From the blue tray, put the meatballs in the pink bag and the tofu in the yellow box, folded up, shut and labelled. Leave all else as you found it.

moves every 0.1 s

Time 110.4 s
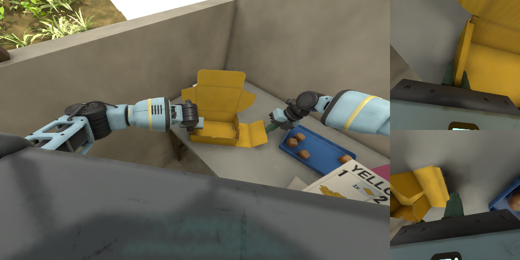C555 R585632337466594504593534489000e620550268 L494641350504592539599500489009e419574308

R481510503502500515500
R488508502e497509500
R495504501501500503500e498501501
hold
hold
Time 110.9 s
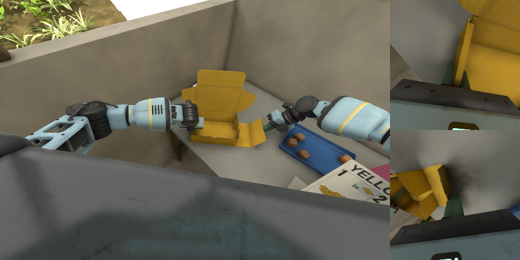C556 R580635339450586507586550490000e620554267 L494642351504592539599500489009e420574309

R493512500499500497500
R488519501499499494500
R483523501498499493500
R481527500497499492500
R480528499
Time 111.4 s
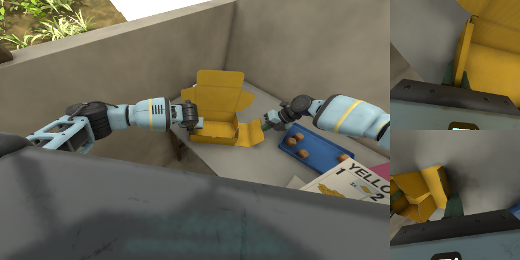C555 R579636341458590507590543489000e618553271 L493642352503592539600500490009e420575310

R500502504499500501514 L500502503499500500500 B500500500
R504504503499500501505
L500502504
R496503500500500499500
hold
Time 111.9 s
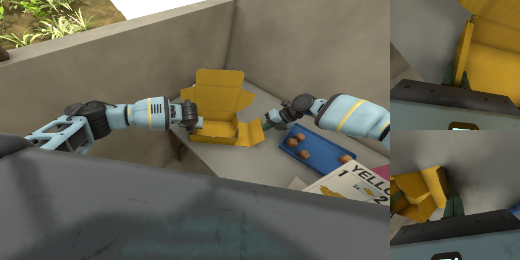C556 R579634340456590507589544489000e619553268 L493641351503593537600500491009e419574308

hold
R497503499499498503500 L502504501
R495502499499496506500 L502506501
R493503499
R491505499499499500500
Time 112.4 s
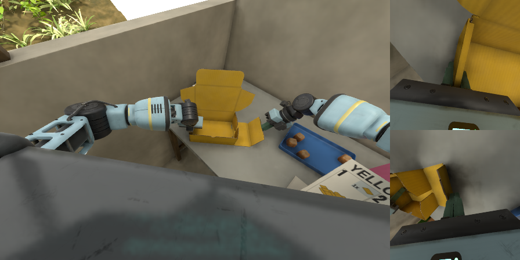C556 R578634340452587506587549491000e618555269 L493642351503593537600500491009e419574308

R488508499499499497500
R487511499499499496500
R489512499
hold
hold
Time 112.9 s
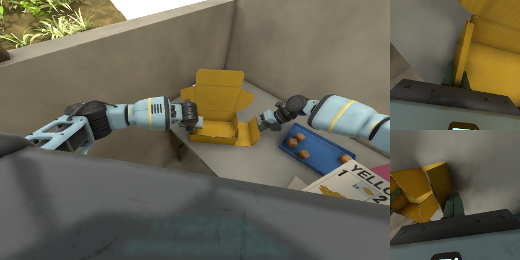C556 R574637340455589504589545492000e617555270 L493642351503593537600500491009e420574308

R499501501
hold
Re497496503
Re495491506
Re495487508
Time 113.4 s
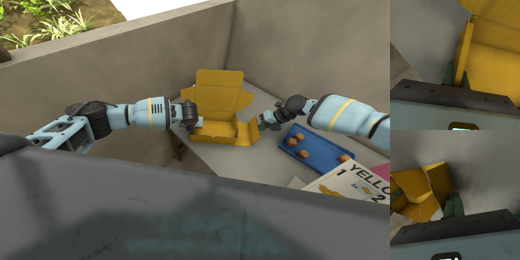C556 R574637341455589505589545492000e616553272 L493642351503593537600500491009e420574309

Re495486509
R500501501499500500500e494485509
Re492485509
Re492486508
Re491486508
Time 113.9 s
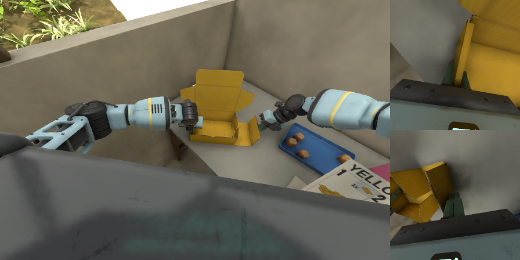C556 R574637341455589504589545491000e612545276 L493642351503593537600500491009e420574309

Re491487508
Re491487508 L502506500
hold
hold
hold
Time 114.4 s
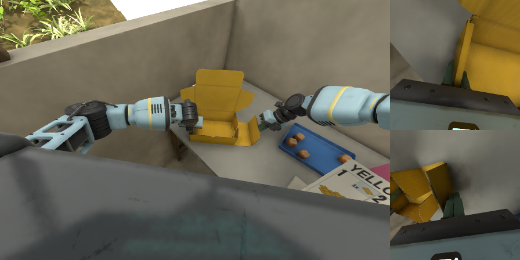C556 R574637340455589504589545491000e609540279 L493642351503593537600500491009e419574308

R499506502500500498500
R498511502500500497500
R497513501499500497500
R496513501499500498500
R495505501500500501500e500507499
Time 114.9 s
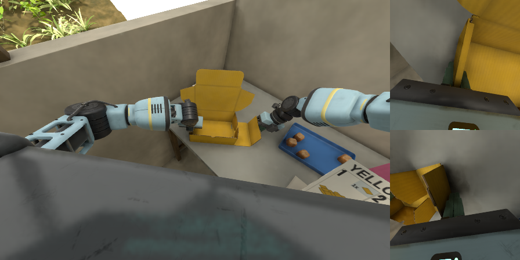C556 R573641341459591504591541491000e606542281 L493642351503593537600500491009e419574308

R494494501500500503500e506504495
R492487501500500505500e509502493
R490485501501500507500e511504492
R488484502501499509500e511507491
R486485502501499509500e509508492
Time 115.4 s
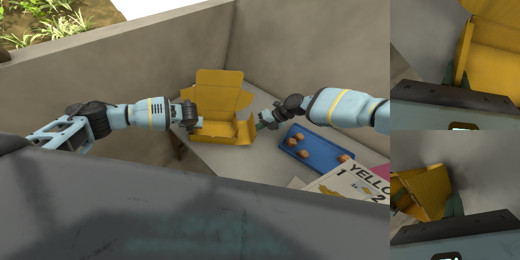C556 R570635341451587504586550492000e611545277 L493642351503593538600500491009e419574309

R490492501500500506500e505506495
hold
hold
R492498501501500508500
R488495501501500514500e507523490
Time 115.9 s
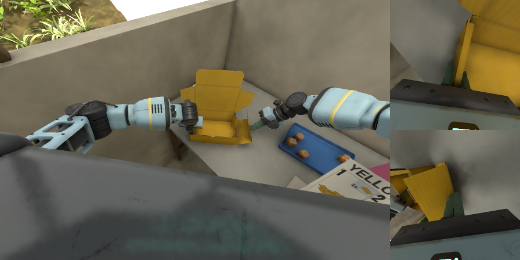C556 R568632342443582505582557492000e614547275 L493642351503593537600500491009e420574309

R487495501501500516500e506529489
R486494501501500517500e503527491
R484493501501500516500e501525493
R483494502501500514500e499522495
R482495501e498514498
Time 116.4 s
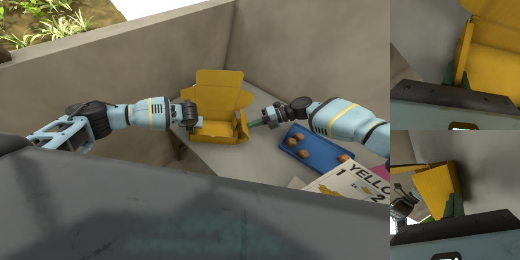C555 R562627343422562508562578494000e616560270 L493642352503593537600500491009e419574309

R480496501500499500500e498506500
R479497502499499496500
R480500501499500494500
R481502501499500492500
R484504501498499492500
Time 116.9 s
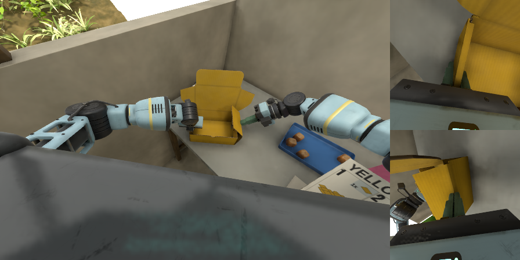C555 R553623344426566508566575494001e615558271 L493642352503593537600500491009e420574309

R490505500
R497506500
hold
hold
R501505499500500498540
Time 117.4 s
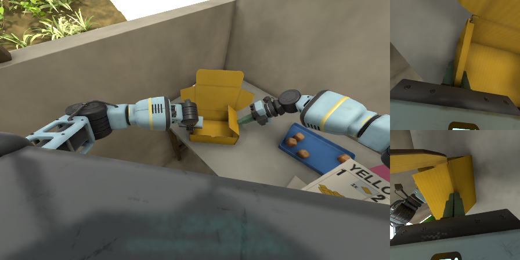C555 R550623344427568507568573494001e614557273 L493642351503593537600500491009e420574309

R501503499499500498540
R501503500499500499540
R500500501500500500540
R500500501500500500531
hold
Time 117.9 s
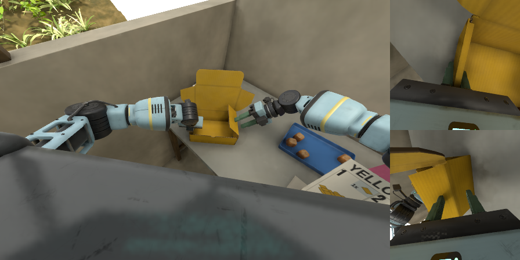C556 R550623343428569507569572493060e614557272 L493642351503593537600500491009e420574308

hold
hold
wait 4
R500502501
hold
hold
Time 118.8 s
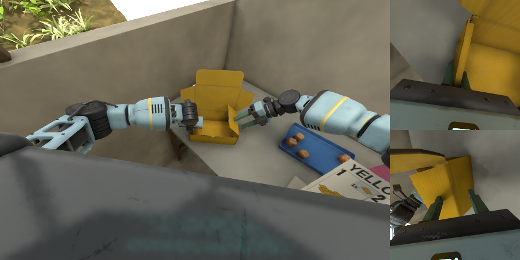C556 R550623343428569507569572493062e614557273 L493642351503593537600500491009e420574309

hold
R493503502500500498500 L502508500
R486504503500500495500 L502509500
R484506503499500494500
R488508502499500494500
